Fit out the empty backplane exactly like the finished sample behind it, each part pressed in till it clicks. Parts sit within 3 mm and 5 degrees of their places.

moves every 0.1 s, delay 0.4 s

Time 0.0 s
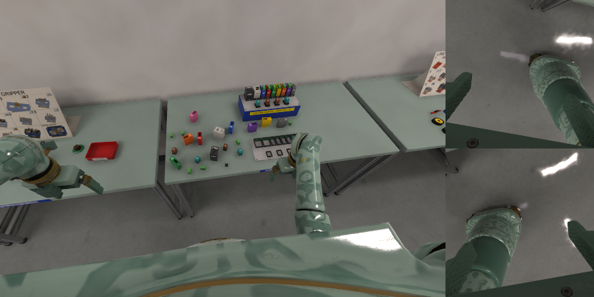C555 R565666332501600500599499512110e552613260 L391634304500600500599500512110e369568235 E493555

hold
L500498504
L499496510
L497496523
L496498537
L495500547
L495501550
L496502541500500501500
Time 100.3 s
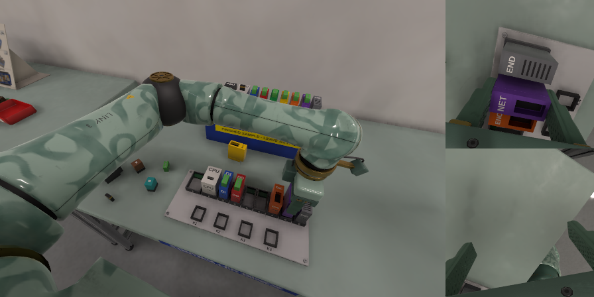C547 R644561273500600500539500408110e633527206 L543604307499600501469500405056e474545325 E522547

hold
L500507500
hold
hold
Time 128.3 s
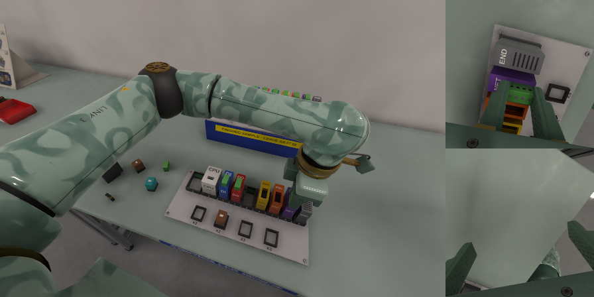C546 R644561274500600500539500408110e633527206 L542599304500600500469500405027e474541325 E522547

hold
hold
L499501500
L499499500
L499498500
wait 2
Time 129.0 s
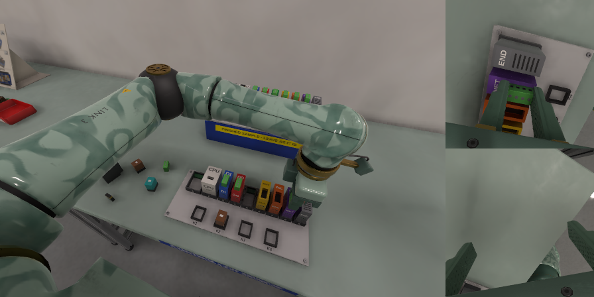C546 R644561274500600500539500408110e633527206 L542600304500600500469500405027e474541325 E522547

L499498500500500500513
hold
hold
hold
L500497499
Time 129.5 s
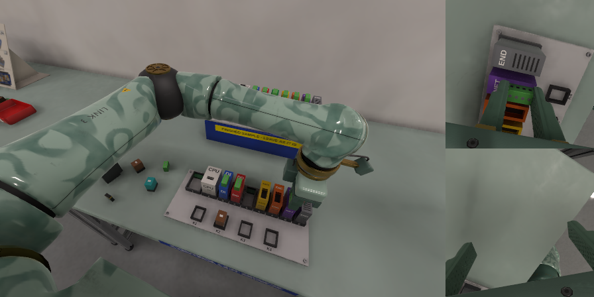C547 R644561273500600500539500408110e633527206 L542600304499600500469500405027e473541325 E522547

L500490499
L496481501
L488472505500498500500
L475475511500496500500
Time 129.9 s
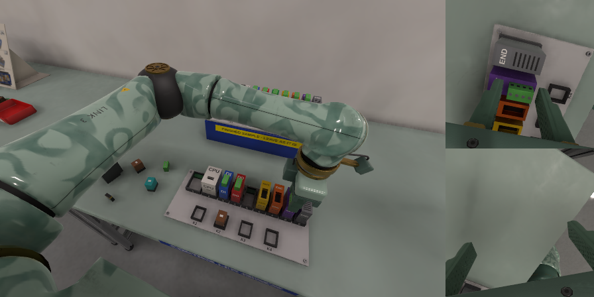C547 R644561273500600500539500408110e633527206 L542599304500600500469500405040e473541325 E522547

L460486518500495500500
L449496522500494501506e450499512
L446501523500494501500
L446504523499494501500
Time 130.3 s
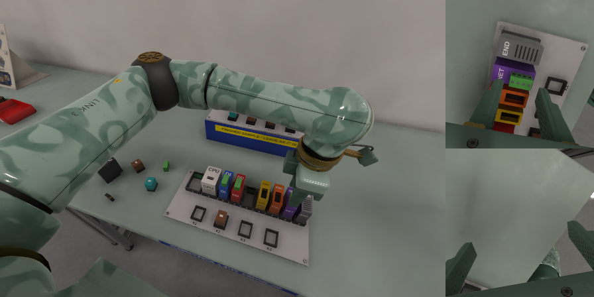C547 R644561273500600500539500408110e633527206 L540592305500600500470500405040e471535326 E522547

L446505523499493501500
L446505523500493501504
L446506523500493500500
L446506523500493500500
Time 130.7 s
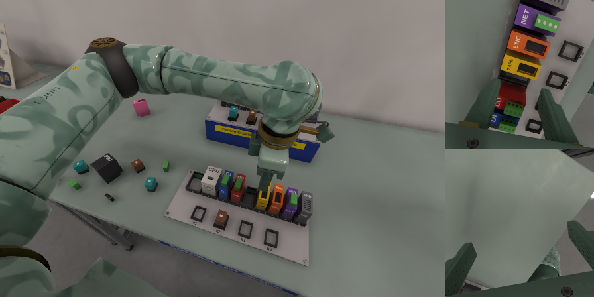C547 R644560273500600500539500408110e633527206 L521589313500600501478501402046e451533331 E522547

L445506524500494501500
L446506524500494501500
L446507523500493501500
L446510523500493501500
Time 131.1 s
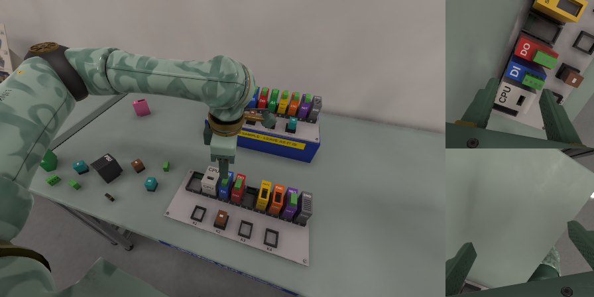C547 R644560273499600500539500408110e633527206 L499591323500600500488500401050e427535329 E522547

L447514523500494501500
L454522520500494501500
L462531516500495501500
L474532511501497500500
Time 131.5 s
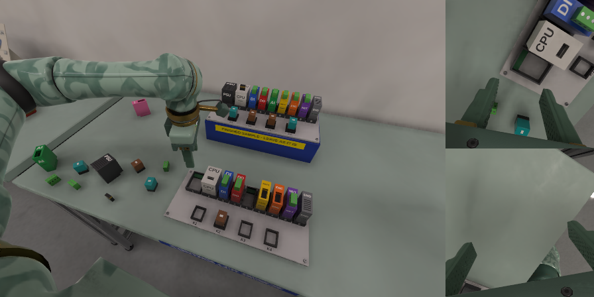C547 R644560273499600500539500408110e633527206 L477593333501600500497500400050e405538321 E522547

L487525505
L496514501
L500506499
hold
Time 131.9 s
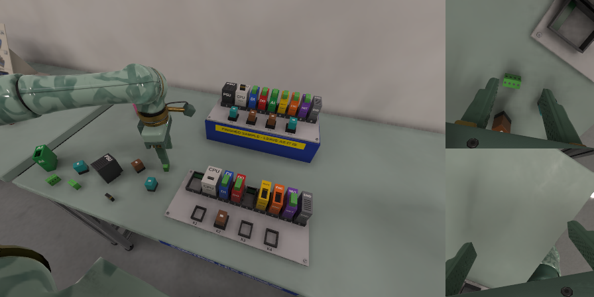C547 R644560273500600500539500408110e633527206 L457602342500600499505499400050e392542312 E522547

hold
hold
L501505500
L501512500500501500500
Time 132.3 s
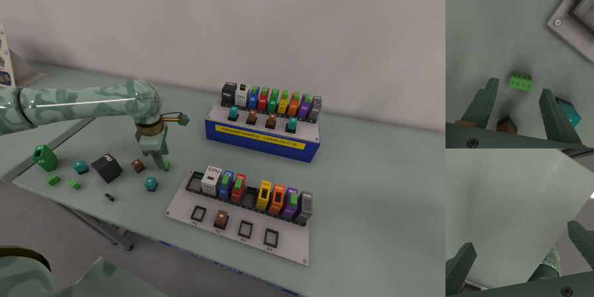C547 R644560273500600500539500408110e633527206 L454610343500600500506500400050e390545310 E522547

L500515500
L500514499
L500508499
hold
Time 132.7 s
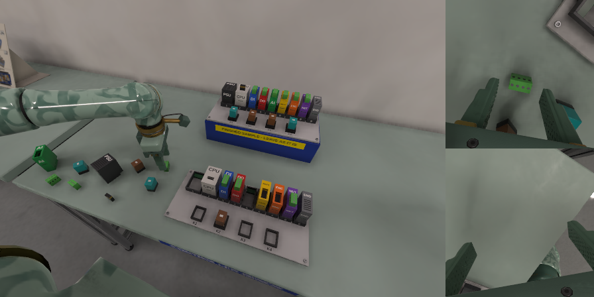C547 R644560273500600500539500408110e633527206 L455611343500600500506500400050e390545310 E522547

L500500500
L500500500500500500460
L500500500500500500460
L500500499500500500465
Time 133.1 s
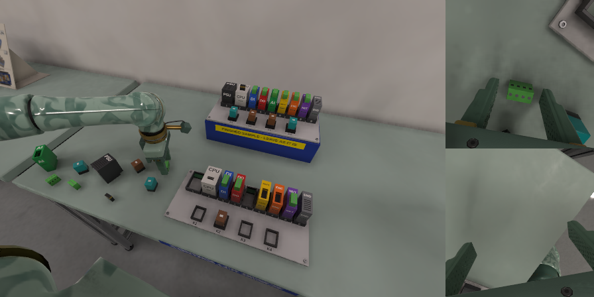C547 R644560273500600500539500408110e633527206 L455616343500600500506500400050e391547311 E522547

hold
L500499499
L499494500
L500485500
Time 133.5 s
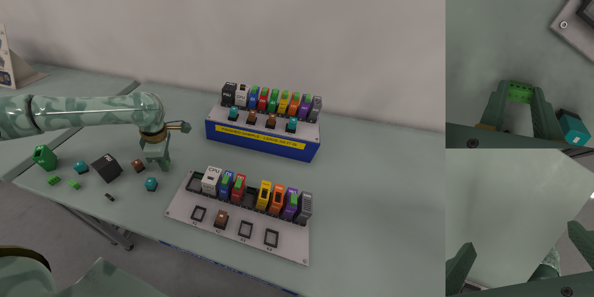C547 R644560273500600500539500408110e633527206 L455616343500600500506500400027e391547311 E522547

L502470499
L506458497500501500500
L516454492499502500500
L527457487499504501500
L539466483500505501500
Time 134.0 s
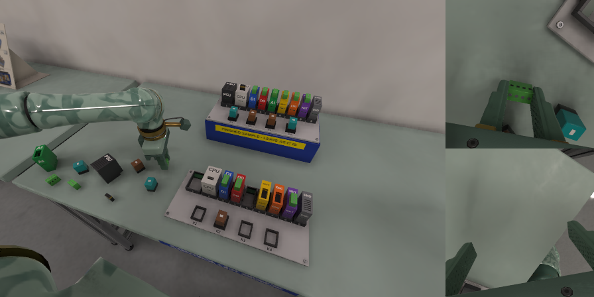C547 R644560273500600500539500408110e633527206 L455612343500600500506500400027e391546310 E522547

L546475480500506500500
L549484477499507500500
L550491476499507500500
L551496476500507499500
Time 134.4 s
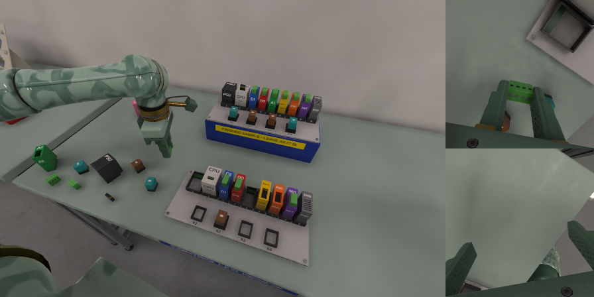C547 R644560273500600500539500408110e633527206 L463594339500600501502501400027e394540313 E522547

L552497476500507499500
L552498476500507499500
L552498475500507499500
L551499476500507499500
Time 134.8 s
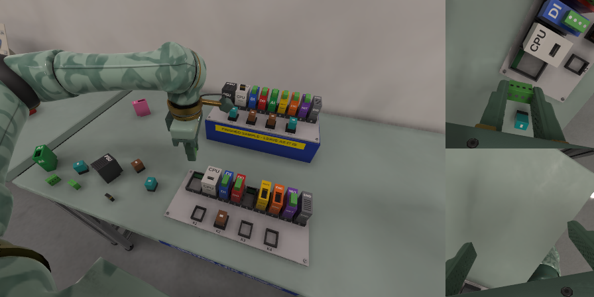C547 R644560273500600500539500408110e633527206 L484588330499600500492500400027e409536323 E522547

L552499476500507499500
L552500476500507499500
L550503477500507499500
L544511479500506499500
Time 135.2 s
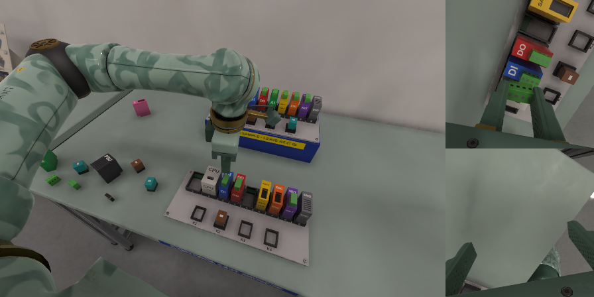C547 R644560273500600500539500408110e633527206 L505587320499600500482500402027e431534330 E522547

L536518483500505499500
L521518490
L507514497500501499500
L500507500
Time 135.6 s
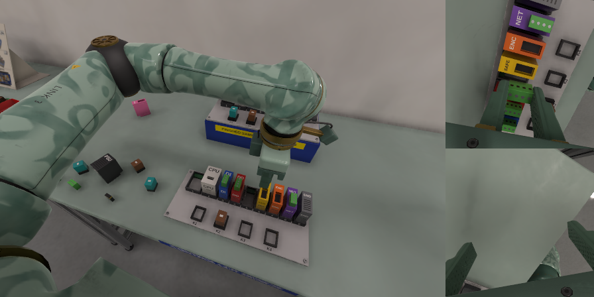C547 R644561273500600500539500408110e633527206 L527589310499600500472500404027e455532330 E522547

hold
L500500500
hold
hold
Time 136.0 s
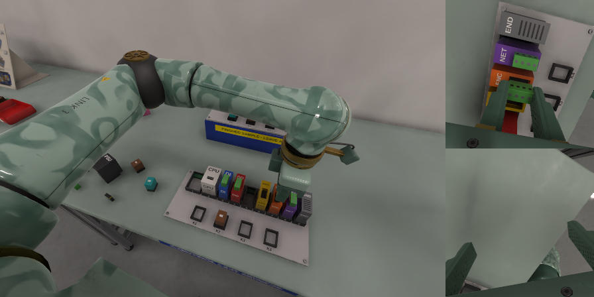C547 R644560273500600500539500408110e633527206 L534595307499600500469500405027e466537328 E522547

L499502500500500501500
L500506500e503507499
L500508500500500501500
L500508500
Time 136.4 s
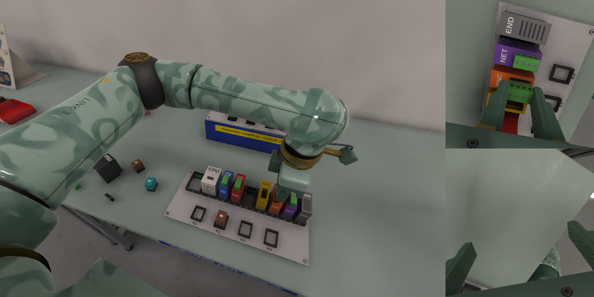C547 R644560273500600500539500408110e633527206 L534596307500600500469500405027e465538328 E522547

L499507500
L499508500
L499509500
L499510500
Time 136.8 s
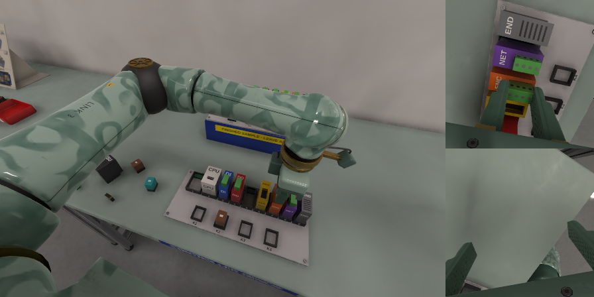C547 R644561273500600500539500408110e633527206 L535598307498600500469499405027e466540328 E522547

hold
hold
hold
L500503500
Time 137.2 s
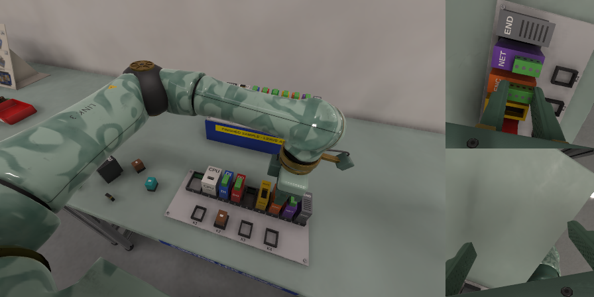C546 R644561274500600500539500408110e633527206 L535600307498600500469500405027e466541328 E522547

L500499500
hold
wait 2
L499499500500500500513
hold
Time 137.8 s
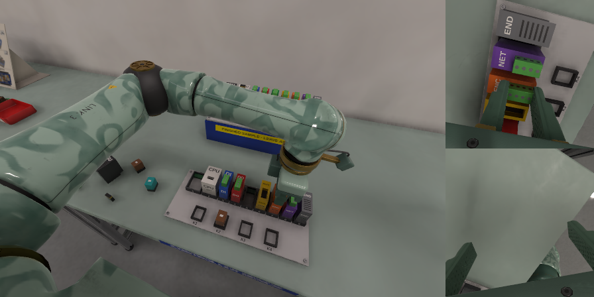C547 R644561273500600500539500408110e633527206 L535599307498600500469500405027e466541328 E522547

hold
hold
L500494500
L500484500
L500477500
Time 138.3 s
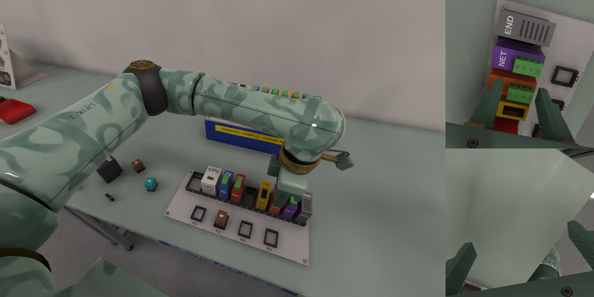C547 R644561273500600500539500408110e633527206 L534599307498600500469500405040e466541328 E522547

L500475499
L500480499
hold
hold
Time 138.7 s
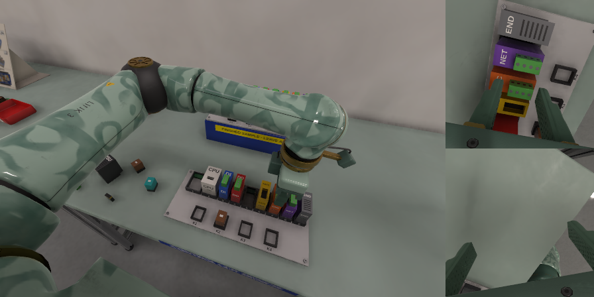C547 R644561273500600500539500408110e633527206 L534596307498600500469500405040e466539328 E522547

L499500500
hold
B498500505
B490499519
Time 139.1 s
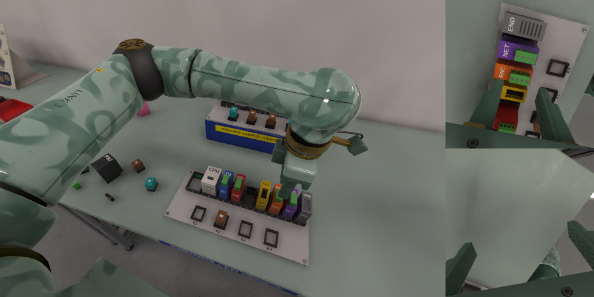C547 R644561273500600500539500408110e633527206 L535589307498600500469500405040e466533328 E522547

B481498537
B475497550
B472497555
B474497552
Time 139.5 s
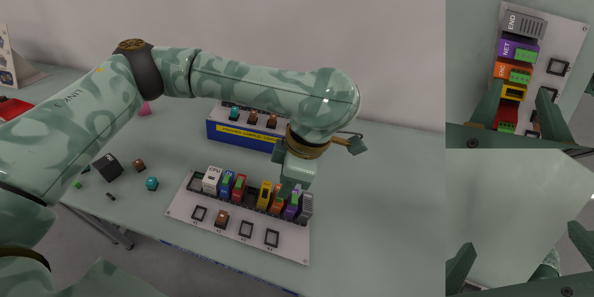C547 R644561273499600500539500408110e633527205 L534589307498600500469499405040e467533328 E522547

B480498540
B490499521
hold
hold
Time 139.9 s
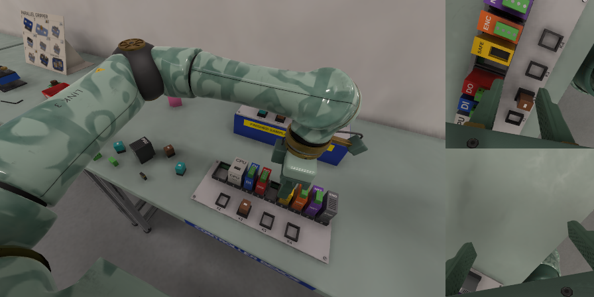C547 R644560273500600500539500408110e634527205 L534589307498600500469500405040e469533330 E522547

hold
hold
hold
hold
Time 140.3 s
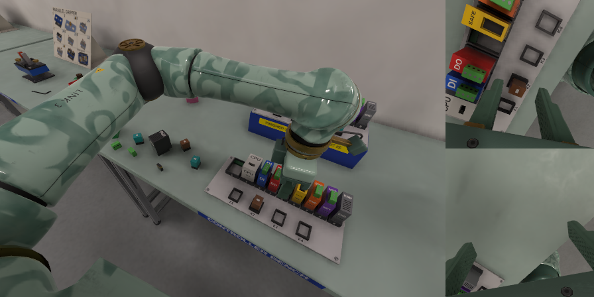C547 R644561273500600500539500408110e633527206 L534589307498600500469500405040e466533327 E522547

L494498503500499500500
L485496508500498500505
L471497515500497500500
L460499522500496500512
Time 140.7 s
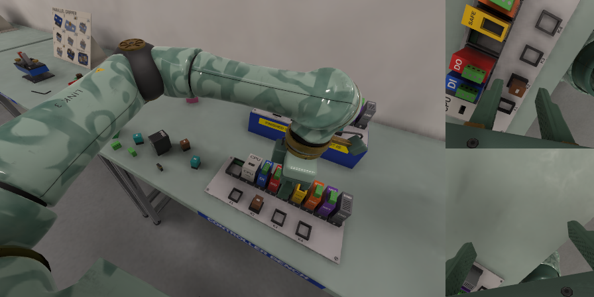C547 R644561273500600500539500408110e633527206 L534589307498600500469500405040e466533328 E522547

L453501526500495500500
L450502528500495500506
L450503528500495500500
L450503527500494501507e448509496
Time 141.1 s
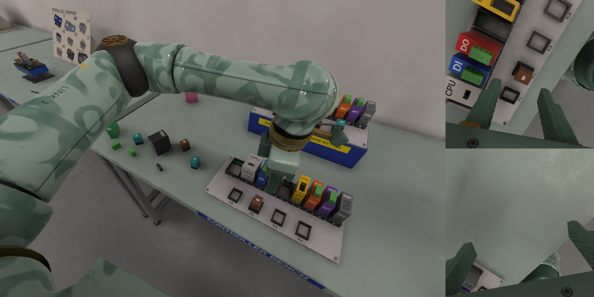C547 R644561273500600500539500408110e633527206 L526588312498600500472500404052e459532329 E522547

L450503528500494501500e449509492
L449504528500495501506
L449504528500495500500
L449504528500494500506
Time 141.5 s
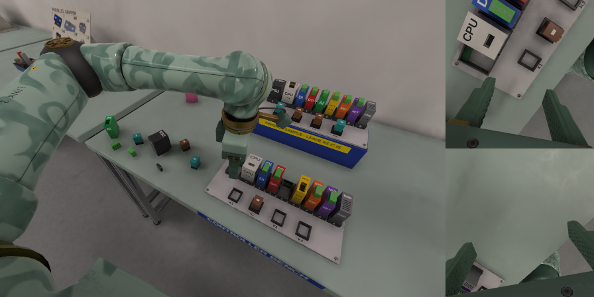C547 R644561273500600500539500408110e633527206 L506589323499600500479500402065e437533331 E522547

L450503528500494501500
L450503528500495501500
L450503528500495501500
L450504527501494500500
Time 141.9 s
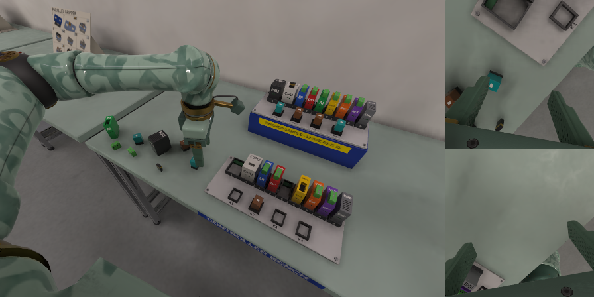C547 R644561273500600500539500408110e633527206 L484590335500600500487500401077e415537326 E522547

L450504527501494500500
L450503528500494501500
L450503528500494501500
L450503528501495500500
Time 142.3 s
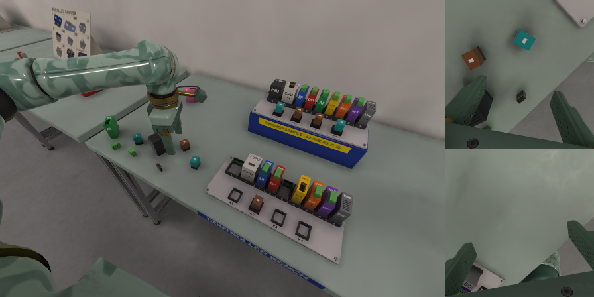C547 R644561273500600500539500408110e633527206 L463592347499600499495499400077e400539318 E522547

L450504527501495500500
L451503527501494500500
L451503528501494501500
L450503528500494501500
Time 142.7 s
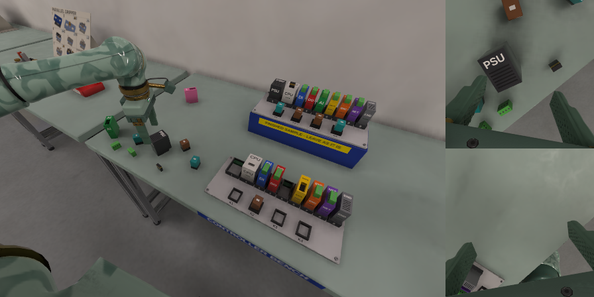C547 R644561273500600500539500408110e633527206 L442594359500600499504499400077e390540310 E522547

L451503528500495500500
L451504528501495500500
L453505527501495501500
L458505525501495501500
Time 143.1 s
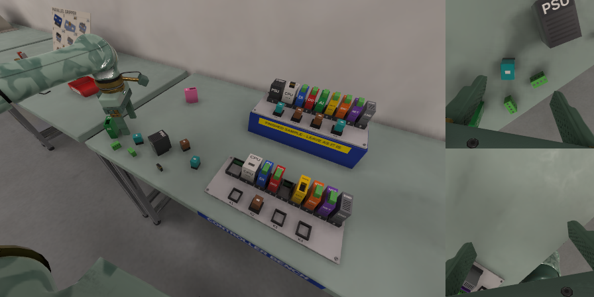C547 R644561273500600500539500408110e633527206 L421595370500600499512499401077e387541307 E522547

L471506517501496501500
L486506509
L495504503
hold
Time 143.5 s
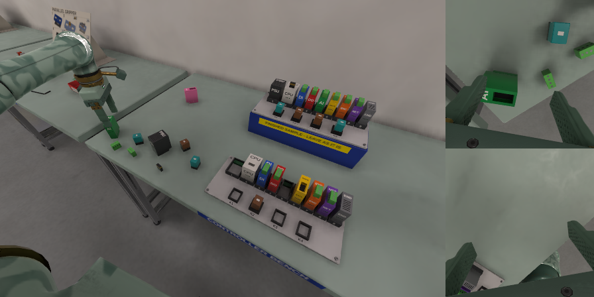C547 R644560273500600500539500408110e633527206 L401597382500600499519499402077e390542310 E522547

hold
hold
L502506502
L502513503
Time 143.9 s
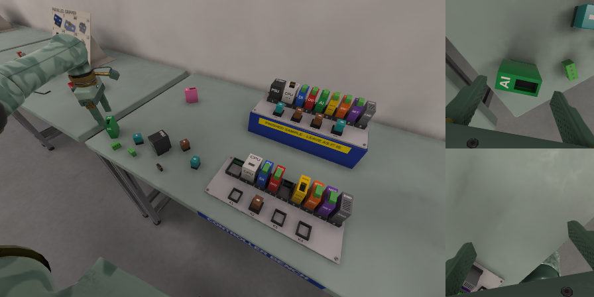C547 R644561273500600500539500408110e633527206 L395599385500600499522499402077e394544313 E522547

L501519502e504504502
L500522500e502504501
L500518499
L500512499500500500460
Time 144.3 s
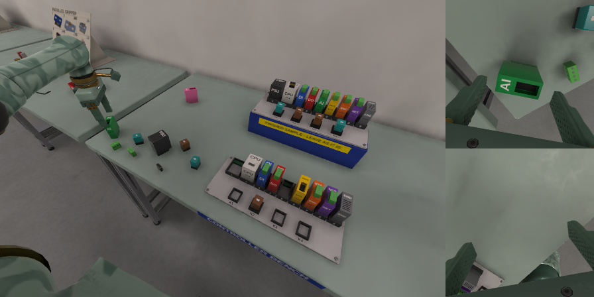C546 R644560273500600500539500408110e633527206 L395601386500600500521500402077e394544314 E522547

L500505500501500500460
L500502500501500500460
L500501500500500500490
L500501500500500500490
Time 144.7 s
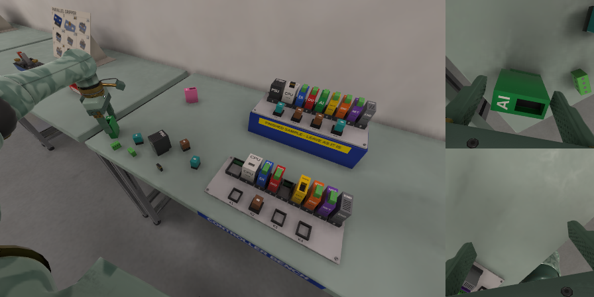C547 R644560273500600500539500408110e633527206 L395609386500600499522499402077e396546314 E522547

L500501500500500500490
L500500500
L500495500
L500487499
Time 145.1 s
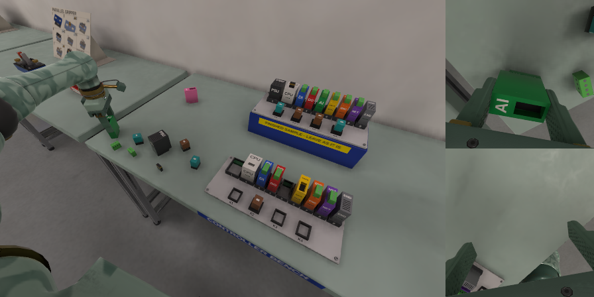C546 R644560273500600500539500408110e633527206 L395610386500600500522500402056e396547314 E522547

L503472498
L509460496500501500500
L521458490500503500500
L534463485499505499500
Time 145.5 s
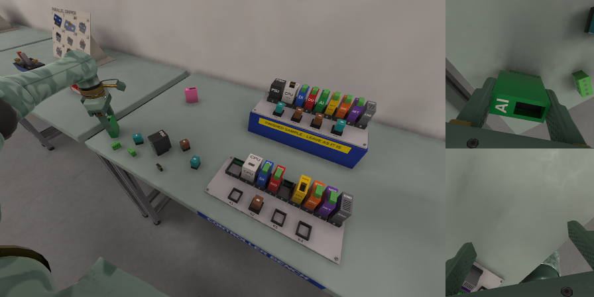C547 R644560273500600500539500408110e633527206 L395609386500600500522500402056e396546314 E522547

L543473481499506499500
L548482479499507500500
L550489478499507500500
L552493478499507499500
